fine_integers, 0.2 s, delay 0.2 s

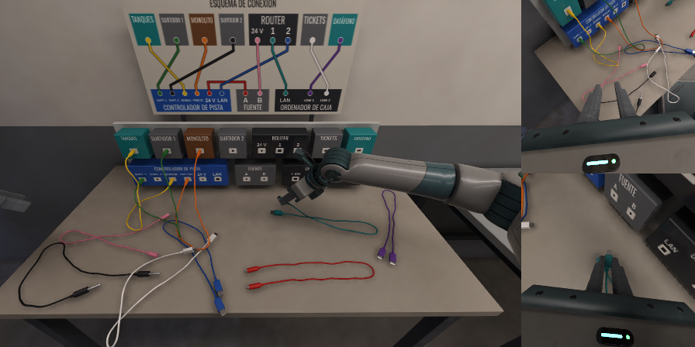R 696 -86 72, 40 40 -83, 71 -71 0, 16. L 500 550 245, 47 -33 -82, -57 -82 0, 30. Base. Head 0 36. Camera 140 1 589, 81 0 -59, 0 -100 0
69593,-8645,7153,-25857,-10732,-7982,1577,49970,55027,24536,27094,-8417,8499,2951,0,0,0,-19,6284

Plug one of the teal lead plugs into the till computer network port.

74452,-11660,7768,-29516,-2178,-9218,0,49986,55046,24509,27106,-8397,8509,2951,23,1,-3,-28,6280
